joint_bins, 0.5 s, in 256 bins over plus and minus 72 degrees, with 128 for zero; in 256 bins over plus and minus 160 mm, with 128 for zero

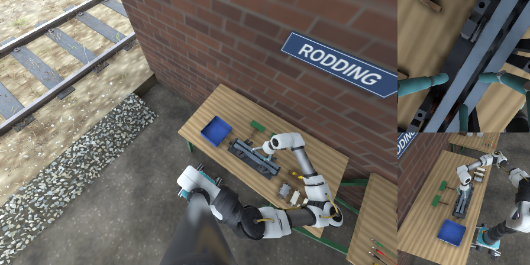R joints 70 53 -76 105 -102 91 51, 468 -196 135, 0 0 -100, -100 0 0, 58, tips 0 -35 199, 31 17 199, -31 17 199. Torso joints 470. Base. Camera 23 25 1119, 28 22 -93, 61 -79 -1

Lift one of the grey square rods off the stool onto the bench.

123 127 126 126 124 123 127 58 128 138 127 118 123 127 139 122 127 128 128 128 128
